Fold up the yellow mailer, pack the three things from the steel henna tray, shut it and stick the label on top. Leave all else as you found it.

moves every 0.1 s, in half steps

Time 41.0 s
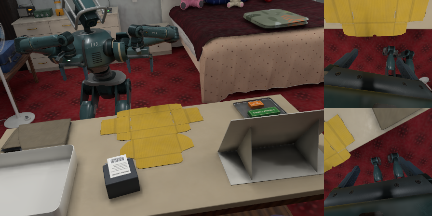C531 R373641579499600501400499510110e305598606 L459642593500600500400500510110e503610649

hold
R500496500 L500496500
R500486500e500488500 L500488500e500488500
R500474500e500474500 L500474500e500474500
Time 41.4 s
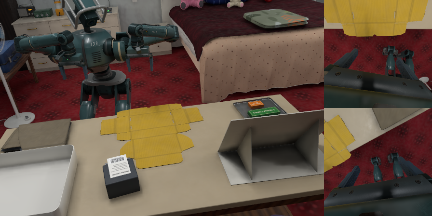C531 R373638579499600501400499510110e305597606 L459640593500600500400500510110e503609649

R500464500e500464500 L500462500e500464500
R500456500e502458501 L500454500e498458499
R500454500e502456501 L500454500e498456499
R500456500e500458500 L500456500e500458500
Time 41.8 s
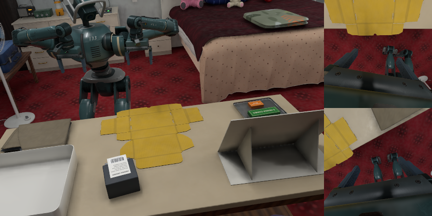C531 R373629579499600500400499510110e305588606 L459630593500600500400500510110e503600648

R500458500e500460500 L500458500e500458500
R500460500e500460500 L500460500e500460500
R500460500e500460500 L500460500e500460500
R500460500e500460500 L500460500e500460500
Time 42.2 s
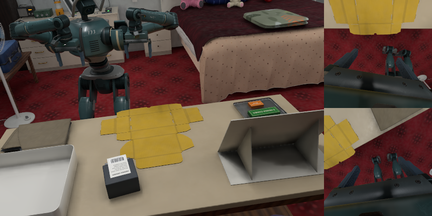C531 R373619579499600501400499510110e305579606 L459620593500600500400500510110e503591648

R500462500e500462500 L500464500e500462500
R500464500e500462500 L500464500e500462500
R500464500e500462500 L500462500e500462500
R500462500e500462500 L500460500e500462500
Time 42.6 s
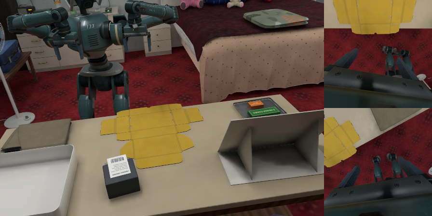C531 R373611579499600501400499510110e305571606 L459612593500600500400500510110e503582648

R500462500e500462500 L500462500e500462500
R500462500e500462500 L500464500e500462500
R500462500e500462500 L500464500e500462500
R500468500e498464499 L500468500e502466501
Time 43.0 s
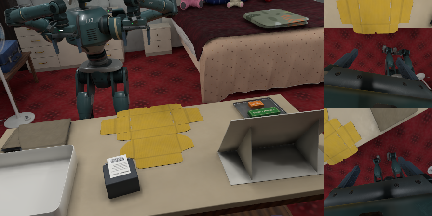C531 R373602579499600501400499510110e305562606 L459604593500600500400500510110e503573648

R500480500e497472497 L500480500e502474501
hold
hold
hold
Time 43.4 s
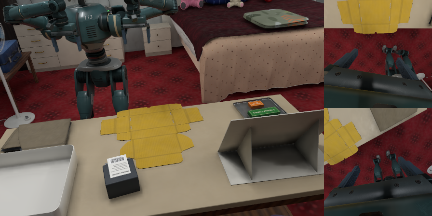C531 R373601579499600501400499510110e304559606 L459603593500600500400500510110e503570649

hold
hold
L500498500
B501502501
B502506503
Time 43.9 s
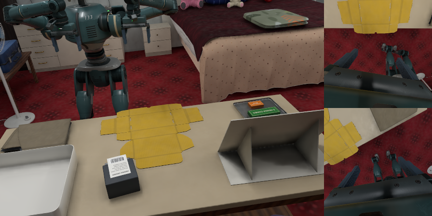C531 R373601579500600501400499510110e305559606 L459602593500600500400500510110e503570649

B504510504
B506514506
B507518508
B508521509
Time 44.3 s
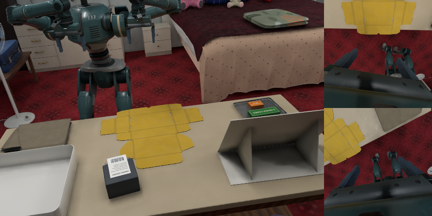C531 R381601576500600501400500508110e312559602 L466602591500600500400500508110e509570648

B509524510
B510527512
B511530513
B512532514
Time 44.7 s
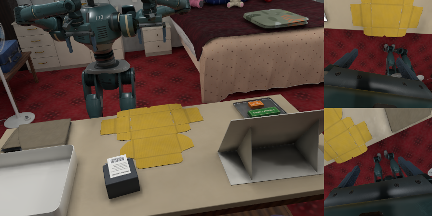C531 R396601571499600500400499504110e326559594 L481602589500600500400500504110e522570648

B513534514
B514536515
B514537516
B514537517
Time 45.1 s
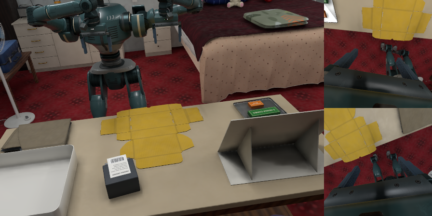C531 R416601565499600501400499500110e346559585 L501602587500600500400500500110e539570647

B514538516
B514538516
B514537516
B514536516
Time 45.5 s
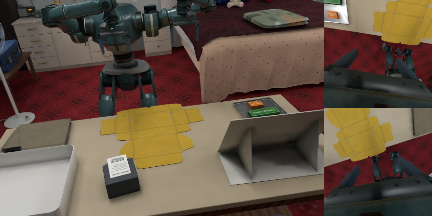C531 R439601560499600500400499495110e367559576 L522602586500600500400500495110e557570648

B513535515
B512533514
B512531514
B511529513
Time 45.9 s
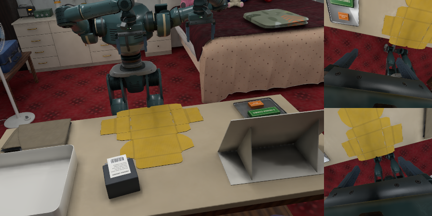C531 R459601556499600500400499490110e386559569 L540602586500600500400500490110e572570649

B510527511
B509523510
B508520509
B506516507
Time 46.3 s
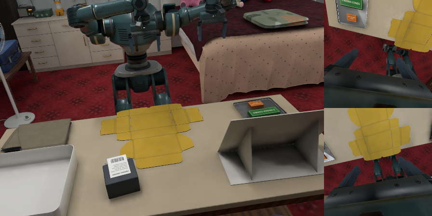C531 R473601554499600500401499487110e400559564 L554602586500600500401500487110e584570651

B505512505
B504509504
B502505502
hold
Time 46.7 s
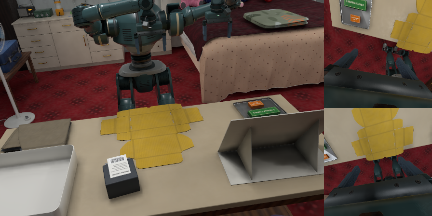C531 R479601553499600500401499486110e406559563 L559602586500600500401500486110e588570651

hold
hold
hold
hold
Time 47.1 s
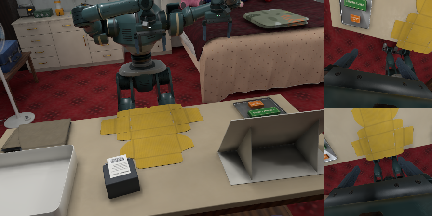C531 R478601553499600500401499486110e405559563 L559602586500600500401500486110e588570651

hold
hold
E495501
E474507
E442515
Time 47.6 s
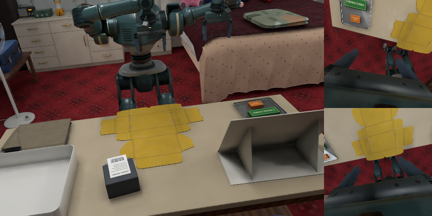C531 R479601553499600500401499486110e406559563 L559602586500600500401500486110e588570651

E409523
E389528
E386529
E401525
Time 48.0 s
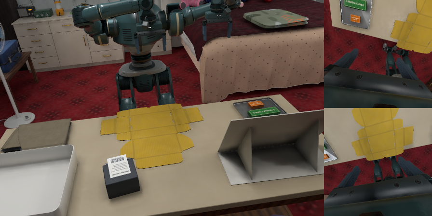C531 R478601553499600500401499486110e406559563 L559602586500600500401500486110e588570651

E433517
hold
hold
hold
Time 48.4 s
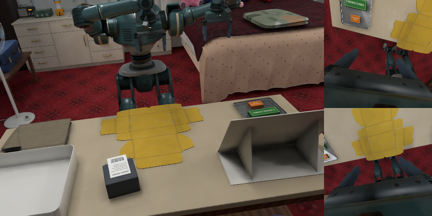C531 R478601553499600500401499486110e406559563 L559602586500600500401500486110e588570651

hold
hold
hold
L487532478500500500460e500500484
L472564456500500500460e500502461
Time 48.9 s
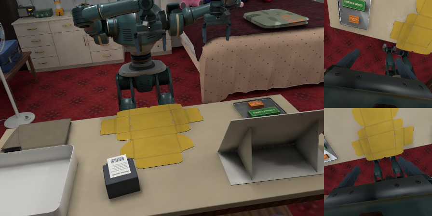C531 R479601553499600500401499486110e406559563 L557607583500600501401500486099e588570650

L468576446500500500460e498504450
L466574446500500500460e495498447
L466574446498500500464e492500442
L468574446e488496441
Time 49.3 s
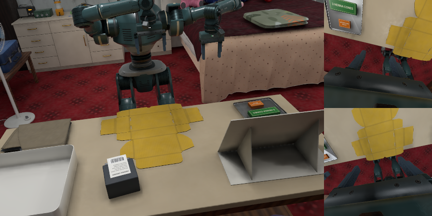C531 R478601553499600500401499486110e406559563 L549624572500600501401501486063e587570638

L468574446
L468574446
L468574448e482516433
L468574446
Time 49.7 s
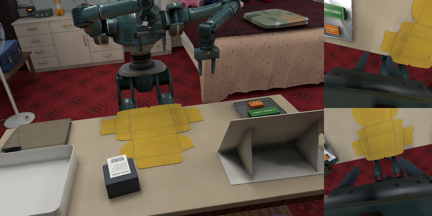C531 R478601553499600500401499486110e406559563 L543638562500600501401501486050e583570624

L466576446
L466574446
L468572446
L468572446
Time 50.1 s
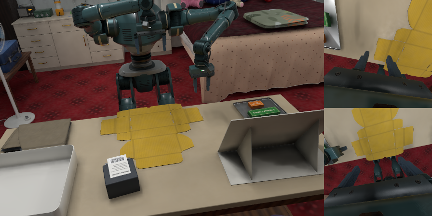C531 R478601553499600500401499486110e406559563 L535656549500600501401500486050e576575608

L466574446e457526435
L466574446
L468574446498498500500
L471570451
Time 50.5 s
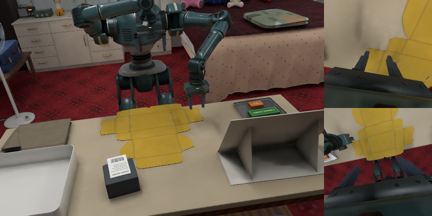C531 R478601553499600500401499486110e406559563 L528673538500600501401500485050e566583595

L480544466
L492518483
hold
hold
L500500500
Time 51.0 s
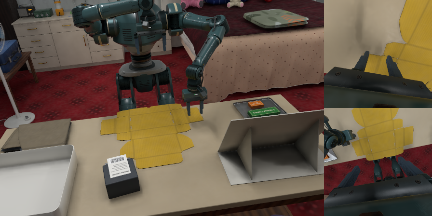C531 R479601553499600500401499486110e406559563 L526677535500600500401500485050e562587590

hold
hold
R501500502502500499500
R508502508505504495500
R515504514510508492500
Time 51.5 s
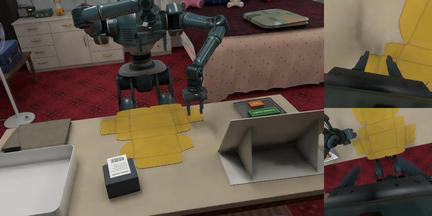C531 R480601554502600503401502488110e405559562 L526677535500600500401500485050e562587590

R523506522516510487500e497508497
R531506531521514483500e495508497
R536504536528520478500e493514494
R544498544537526476500e492520492
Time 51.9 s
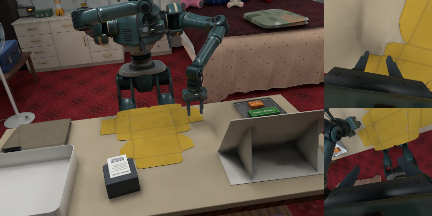C531 R487602561517596520402517502110e405561561 L526677535500600500401500485050e562587590

R552490548543530476500e494524490
R555478549550534474500e492526490
R558466548558540474500e486530490
R561452545568546476500e490534489
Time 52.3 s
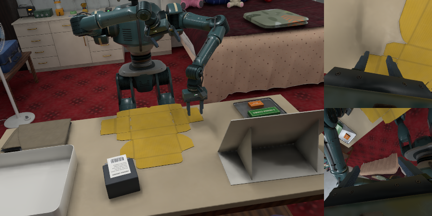C531 R500596572544576547412527539110e403567559 L526677535500600500401500485050e562587590

R563438535576548478500e490538489
R561424518585550481500e488538491
R557414496595552485500e485538492
R551408472606554490500e484546492
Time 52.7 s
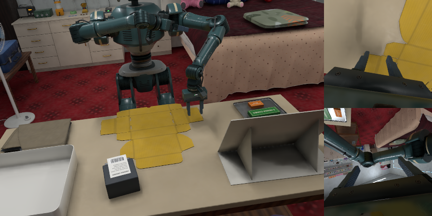C531 R513579574574531560438495578110e401575557 L526677535500600500401500485050e562587590

R543410445615554494500e485546492
R533420413622552498500e485546494
R521438386630548500500e483554496
R510464364636546502500e483556496
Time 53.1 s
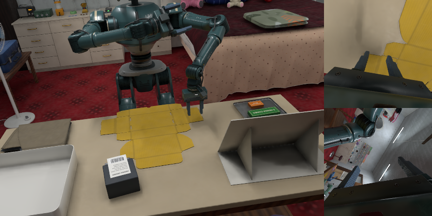C531 R519563554593483532467424556110e398585556 L526677535500600500401500485050e562587590

R497500351642542503500e482552499
R486536344645538504500
R477574348647536505500
R467610363650534503500
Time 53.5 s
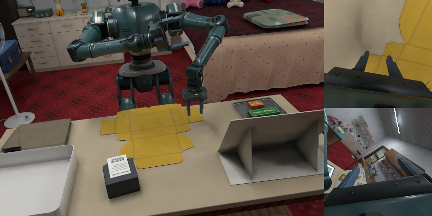C531 R516574520596480480473411462110e394595556 L526677535500600500401500485050e562587590

R462642391648532503500
R456666421647532505500
R451678457643530508500
R439682482631532511500
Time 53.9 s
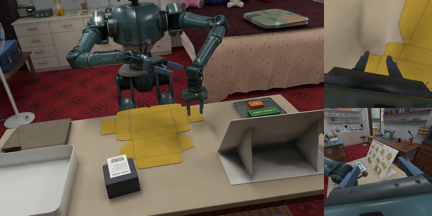C531 R505611505587523457458491410110e390605558 L526677535500600500401500485050e562587590

R418672489606536523500e473544516
R396656488578536534500
R374640484557536542500
R366624490547534543500e462512513
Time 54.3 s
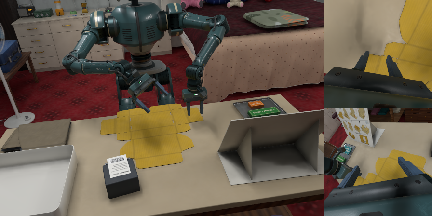C531 R481645503564566461432525431110e382612561 L526677535500600500401500485050e562587590

R363610502545532542500e465514514
R367594511541532540500e467512514
R373580519538530537500e470508513
R382566525535528534500e472504511
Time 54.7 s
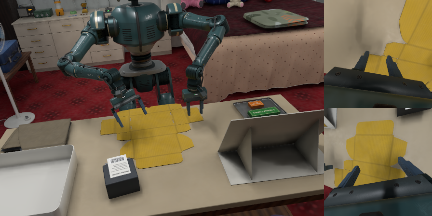C531 R452665507534591474412521457110e374615565 L526677535500600500401500485050e562587590

R389554529531526533500e476508512
R401544530527522530500
R414534530524520527500
R427524529519516521500
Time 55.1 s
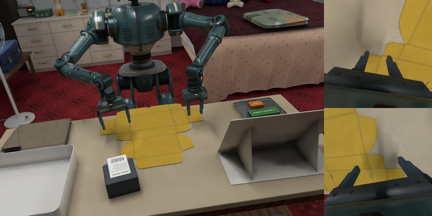C531 R432674514511599490403509477110e369616567 L526677535500600500401500485050e562587590

R440518526516514519500
R451512521514510516500
R465508516512508511500e495506505
R479504509507506506500
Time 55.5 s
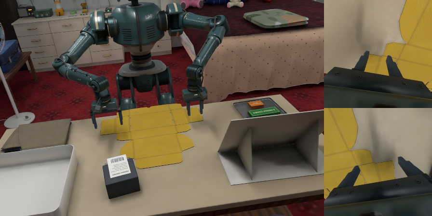C531 R423676518501600499401501484110e366616569 L526677535500600500401500485050e562587590

R491502504
R496500499500500502500
R500500500
hold
